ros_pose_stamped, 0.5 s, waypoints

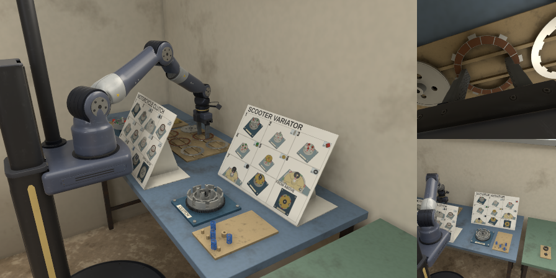R 628 228 26, 0 0 -100, 2 -100 0, 64. Base. Camera -159 -1182 639, 47 80 -37, 86 -51 -2
pose: {position: {x: 0.6275, y: 0.2277, z: 0.0262}, orientation: {x: -1.000, y: -0.012, z: -0.002, w: 0.001}}
gripper: {position: 0.0642}
base: {forward: 0.0000, left: 0.0000, turn_left: 0.000}

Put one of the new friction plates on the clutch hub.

pose: {position: {x: 0.6253, y: 0.2234, z: 0.0580}, orientation: {x: -1.000, y: -0.012, z: -0.001, w: 0.001}}
gripper: {position: 0.0688}
base: {forward: 0.0000, left: 0.0001, turn_left: 0.000}
